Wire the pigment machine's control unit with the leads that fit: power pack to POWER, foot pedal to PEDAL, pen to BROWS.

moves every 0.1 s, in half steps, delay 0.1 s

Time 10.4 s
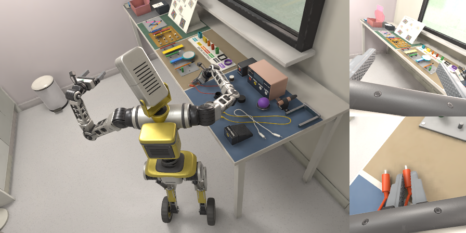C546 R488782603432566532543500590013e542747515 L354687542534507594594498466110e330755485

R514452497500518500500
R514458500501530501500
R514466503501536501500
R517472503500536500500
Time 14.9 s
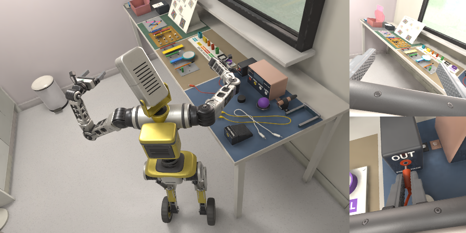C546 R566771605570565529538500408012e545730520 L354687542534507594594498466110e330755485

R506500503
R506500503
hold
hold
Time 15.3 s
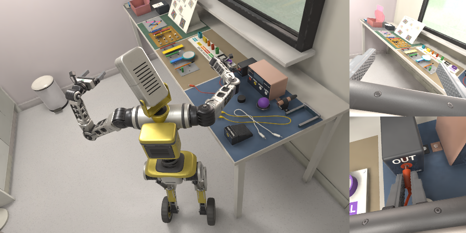C546 R567771606570565529538500408012e545730520 L354687541534507594594498466110e330755485

hold
R508500503
hold
R510500504
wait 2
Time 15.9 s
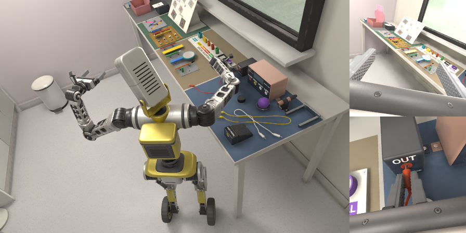C546 R567771606570566529538500408012e544730520 L354687541534507594594498466110e330755485

R500500500
R492500494
R489502494
hold
hold
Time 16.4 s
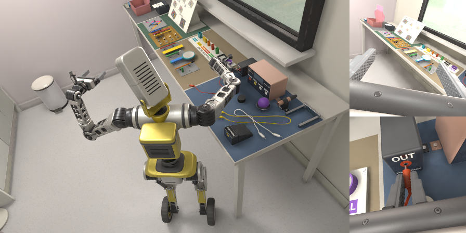C546 R566771605570565529538500408012e545730519 L354687542534507594594498466110e330755485

hold
hold
R501500499500500503500
R503500500497500506500
R504500502
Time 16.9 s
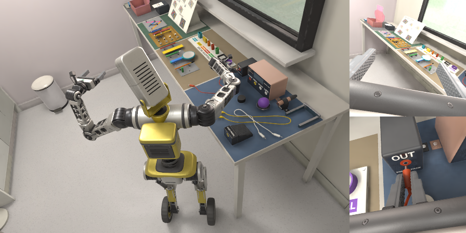C546 R565772605570565529538500408012e545730519 L354687542534507594594498466110e330755485

R504500502
R504500502
R507500502
R506500503
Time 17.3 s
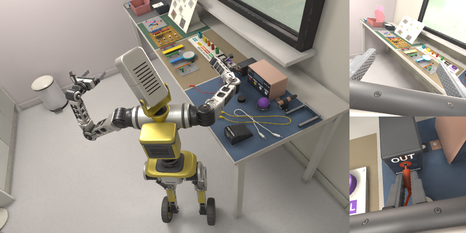C546 R566772605569567528538500408012e545730520 L354687542534507594594498466110e330755485

R506498503
R506498503
hold
hold
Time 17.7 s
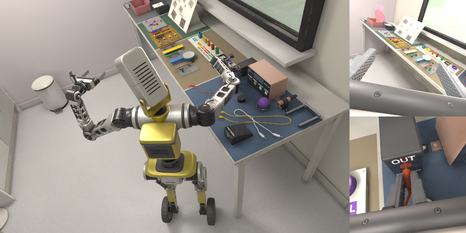C546 R567772605568567528538500408012e545729520 L354687541534507594594498466110e330755485

R508500503
hold
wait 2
R499500499
R490500496
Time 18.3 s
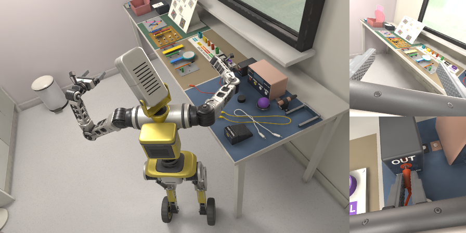C546 R567771606568567528538500408012e545729520 L354687541534507594594498466110e330755485

R489500494
hold
hold
hold
